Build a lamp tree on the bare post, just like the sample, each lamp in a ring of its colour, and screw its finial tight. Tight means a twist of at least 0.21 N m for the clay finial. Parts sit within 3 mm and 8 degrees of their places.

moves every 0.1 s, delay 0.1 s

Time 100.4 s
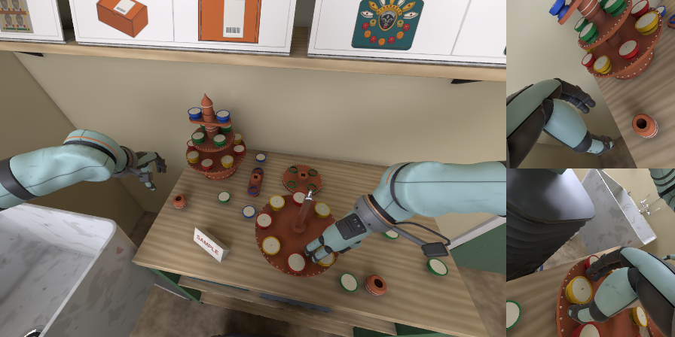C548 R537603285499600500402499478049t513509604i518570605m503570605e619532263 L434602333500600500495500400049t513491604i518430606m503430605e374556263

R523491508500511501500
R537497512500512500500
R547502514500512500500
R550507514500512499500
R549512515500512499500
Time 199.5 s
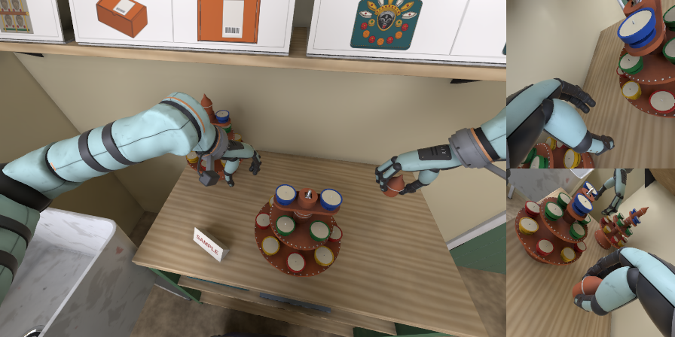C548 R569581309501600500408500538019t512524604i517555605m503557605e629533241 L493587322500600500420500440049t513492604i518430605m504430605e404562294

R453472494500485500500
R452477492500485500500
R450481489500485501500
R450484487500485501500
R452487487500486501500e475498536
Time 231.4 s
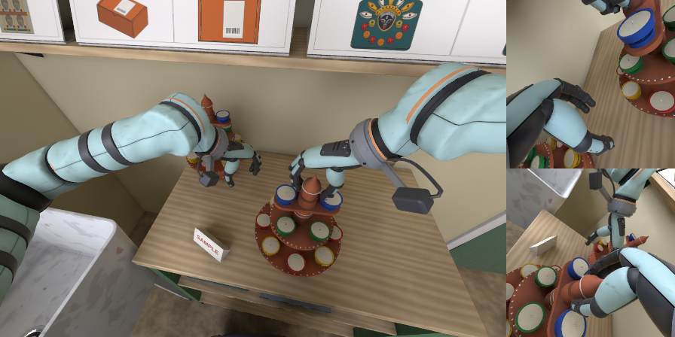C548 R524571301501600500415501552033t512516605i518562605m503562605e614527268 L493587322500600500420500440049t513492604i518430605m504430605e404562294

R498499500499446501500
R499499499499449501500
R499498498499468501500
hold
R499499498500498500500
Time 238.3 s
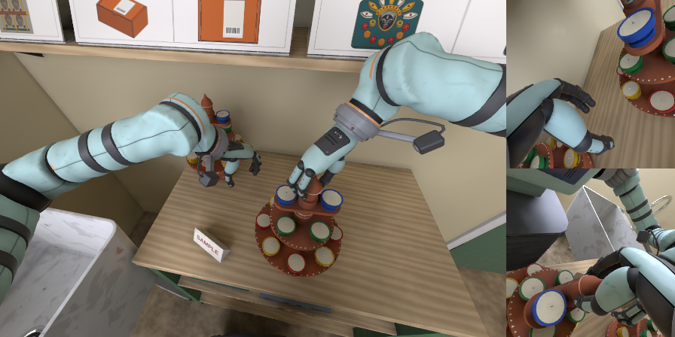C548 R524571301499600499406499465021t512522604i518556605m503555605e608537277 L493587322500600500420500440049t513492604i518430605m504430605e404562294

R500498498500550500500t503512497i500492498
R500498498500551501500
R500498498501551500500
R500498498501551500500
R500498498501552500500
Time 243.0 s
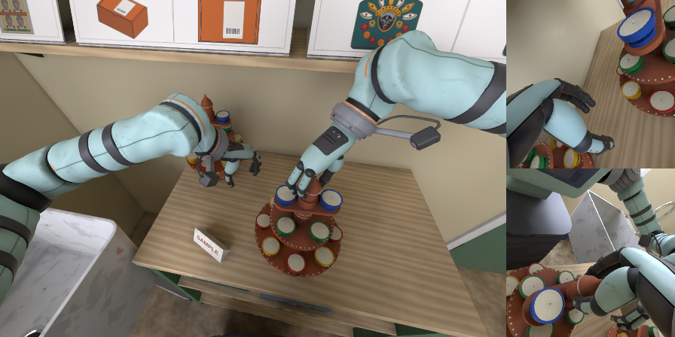C548 R524571301500600500410500457024t513520605i518557606m504557605e607537279 L493587322500600500420500440049t513492604i518430605m504430605e404562294

Rt500507499i500496499m500500499
Rt501512497i500493498m500498499
R500499499500501500500t501513497i500492498
R500499498500505500500
R500498498500512500500i499491498
R500498499500528499500m500498499
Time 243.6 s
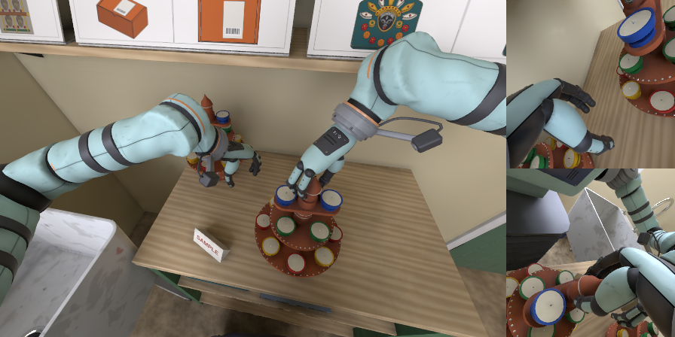C548 R524571301500600500408500460021t512522604i518556605m504556604e607537278 L493587322500600500420500440049t513492604i518430605m504430605e404562294

R500499499501543499500i499492498
R500499498501549500500
R500498499501551501500
R500498499500551501500t504511497
R499498499500551500500
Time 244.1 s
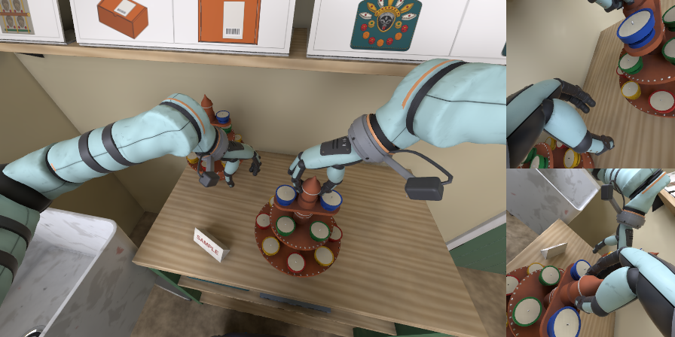C548 R524571301500600500410500543021t511523604i518556605m503555604e614529269 L493587322500600500420500440049t513492604i518430605m504430605e404562294

R499498499500552500500
R499498499501551500500
R499498499501551499500
R499498499501552499500t505511498m500498500
R499498499501552499500
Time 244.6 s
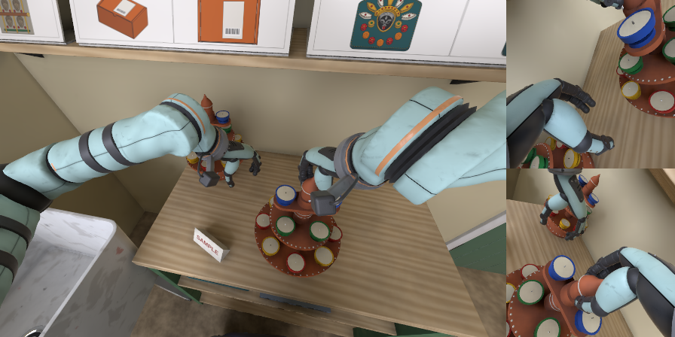C548 R524572301499600499476501597021t511523604i518556605m503555604e604514272 L493587322500600500420500440049t513492604i518430605m504430605e404562294

R499498499501548498500
R500498499501530498500
hold
hold
hold
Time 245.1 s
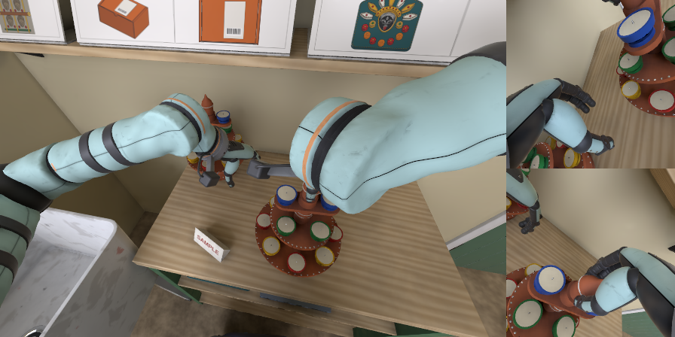C548 R525572301500600500540500592021t512523604i518556605m503555605e584499275 L493587322500600500420500440049t513492604i518430605m504430605e404562294

R499498499500507500500t503507499i500494499m500499500
R499498499500513500500t501503500i500498500
R499498499500512499500t499500500i500501500m500501500
R500498499500505499500t500499500m500502500
R500499499500484500500t500498500i500502500m500502500
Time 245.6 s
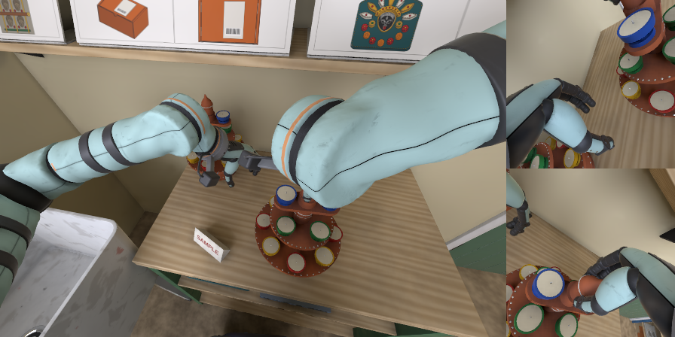C548 R524571301500600500553500585023t511521605i518558606m503556605e579496274 L493587322500600500420500440049t513492604i518430605m504430605e404562294

R500499499500462501500t501498500i500502500m500502500
R502499499500453501500t500496500i500504500m500503500
R502499499500451500500i500502500
R501499499500451500500t500498500m500502500
R500499499500451500500t501499500
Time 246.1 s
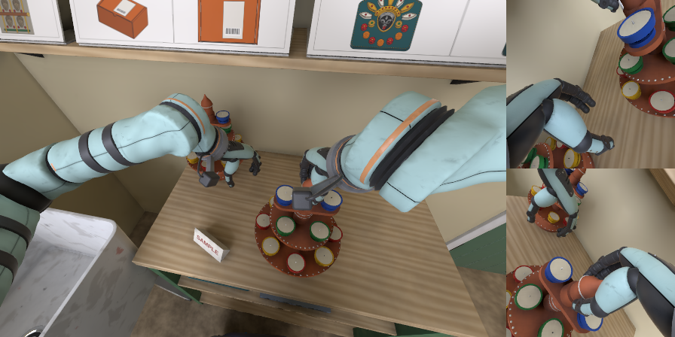C548 R524571301501600499482501598031t512517605i518561606m503560605e599510274 L493587322500600500420500440049t513492604i518430605m504430605e404562294

R500499499500451501500m500501500
R500498500500451501500
R500498500500451501500
R500499500500451501500
R499499499499451501500
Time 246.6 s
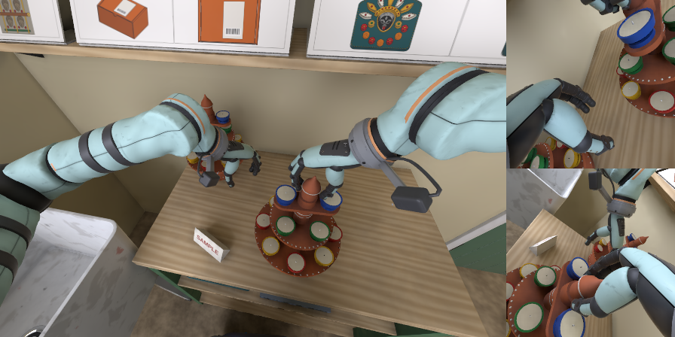C548 R524571301501600500410501544032t513517605i518561606m503561605e614526268 L493587322500600500420500440049t513492604i518430605m504430605e404562294

R499499499499451501500
R499499499499451501500
R499498499499454500500
R498498499500471500500
hold
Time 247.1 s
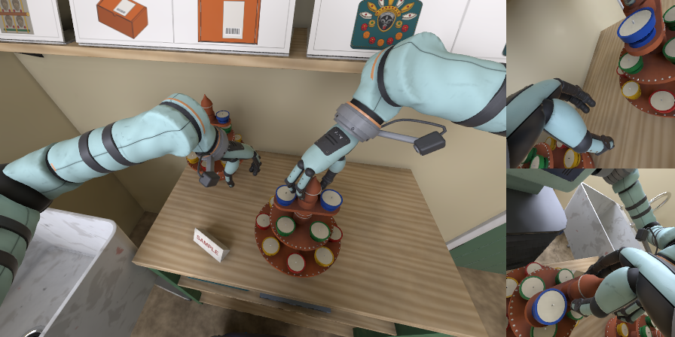C548 R524571301500600500408500460032t513517605i518561606m503561605e608537277 L493587322500600500420500440049t513492604i518430605m504430605e404562294

R500499497500498500500
hold
R500498499
Rt500504500i500496500m500497500
Rt500506500i500494500m500495500
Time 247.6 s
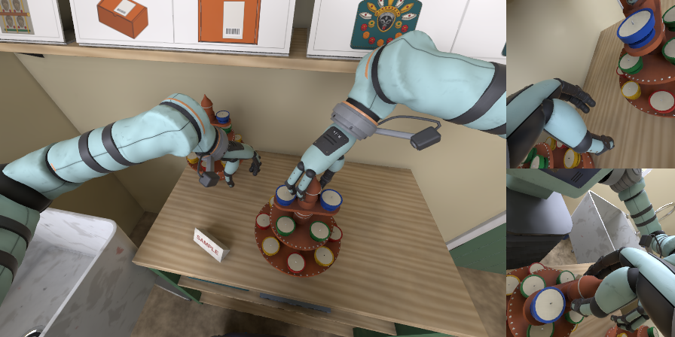C548 R524571301500600500410500456032t513517605i518561606m503561605e607538279 L493587322500600500420500440049t513492604i518430605m504430605e404562294

Rt500506500i500494500
Rt500506500i500498500m500495500
Rt500503499i500496499m501500500
Rt501508498i499493498m500499499
Rt501512496i499490497m500498498
Rt501513496
R500499499500501500500i499490497m500497499
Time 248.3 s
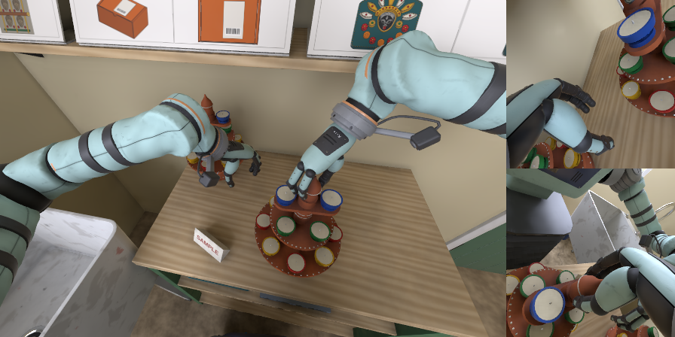C548 R524571301500600500410500456022t512522605i518557606m503556605e607537279 L493587322500600500420500440049t513492604i518430605m504430605e404562294

R500498499500505500500t502513497
R500498499500512500500
R500499499500528500500
R500499499500543499500
R500498499500550500500
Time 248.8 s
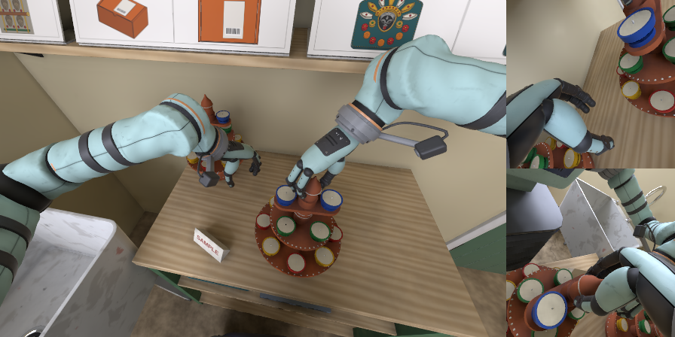C548 R524571301500600500403500478021t512522604i518556605m503555604e610536275 L493587322500600500420500440049t513492604i518430605m504430605e404562294

R500498499501551500500
R500499498501551500500
R500499498500551501500
R500498499500551501500
R500498499501552500500e472469513
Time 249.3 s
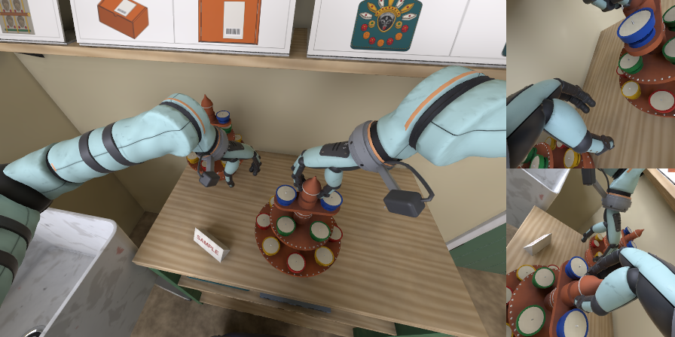C548 R524572301500600499426501567021t512523604i517557605m503556604e614524267 L493587322500600500420500440049t513492604i518430605m504430605e404562294

R499498498501552499500
R499498498500552499500
R499498499500551499500
R500498499501548499500
R500498498501530498500
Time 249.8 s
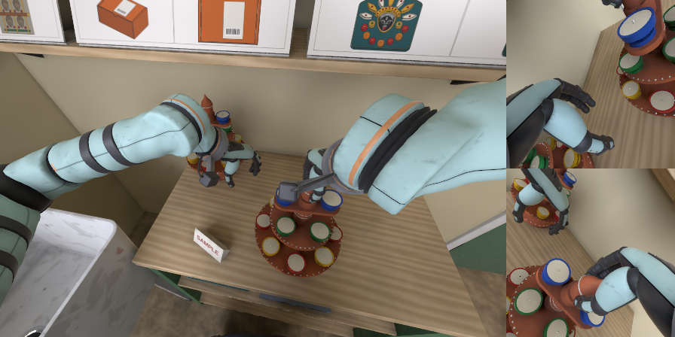C548 R524572301499600499514501599021t512522604i517557605m503556604e593505274 L493588322500600500420500440049t513492604i518430605m504430605e404562294

R500498499501511498500
hold
hold
hold
hold
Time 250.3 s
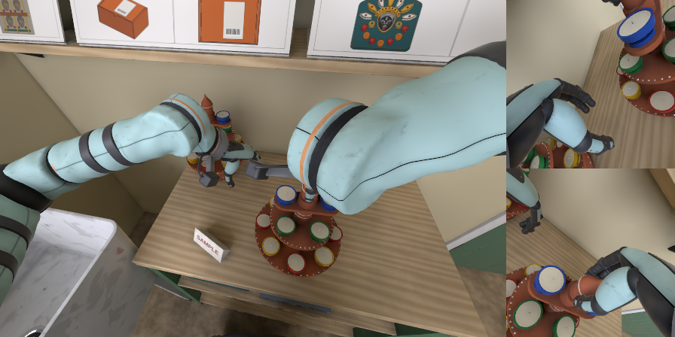C548 R524572301500600500540500592021t512522604i517557605m503556604e583498275 L493587322500600500420500440049t513492604i518430605m504430605e404562294

hold
hold
R500499498
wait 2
R501499499500507500500t502506499i500495499m500499500
R501499499500513500500t500501500i500500501m500499500
R500498499500512500500t500499500i500501500m500501500
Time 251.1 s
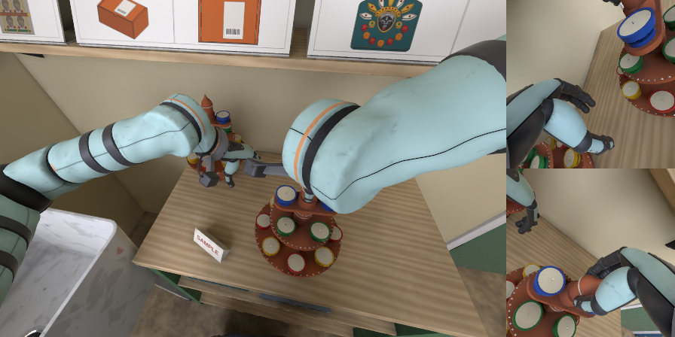C548 R524572301500600500544500590021t512522605i518557605m503556604e582497274 L493588322500600500420500440049t513492604i518430605m504430605e404562294

R500499499500505500500t500499500i500501500m500502500
R500499499500483500500t500498500i500502499m500503500
R500499498500462500500t500497500i500503500m500503500
R502499498500453501500t500497500i500503500m500503500
R502499499500451501500t501497500
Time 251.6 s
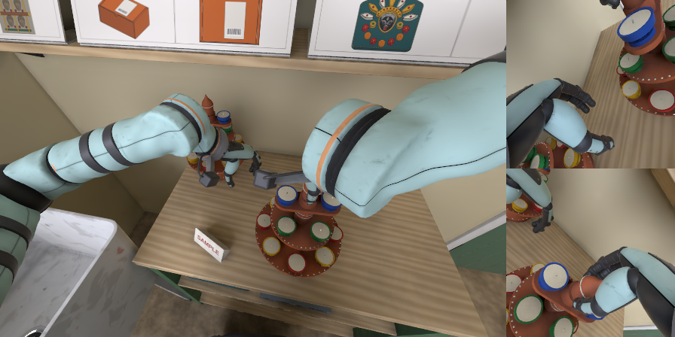C548 R524572301500600500518500598028t511519605i518560606m503559605e587501275 L493588322500600500420500440049t513492604i518430605m504430605e404562294

R502499499500451500500
R501499499500451500500
R500498500500451501500
R500498500500451501500
R500499500500451501500
